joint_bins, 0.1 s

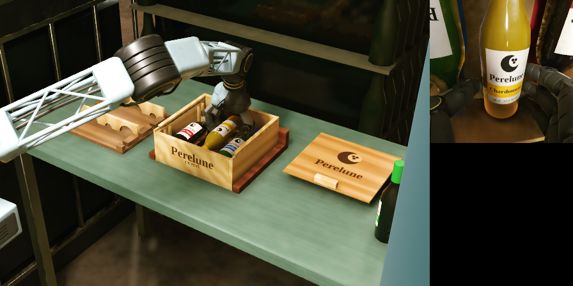R joints 42 69 50 64 138 -55 98, 924 -237 952, 19 16 -97, 8 98 17, 65, tips 0 -45 176, 30 43 178, 0 44 178, -30 44 178. Torso joints 586. Base. Camera -517 -1005 1943, 73 42 -54, 49 -87 0

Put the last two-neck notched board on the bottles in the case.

128 126 128 129 128 127 129 113 128 128 128 128 128 128 128 128 128 128 128 128 128 128 128 128
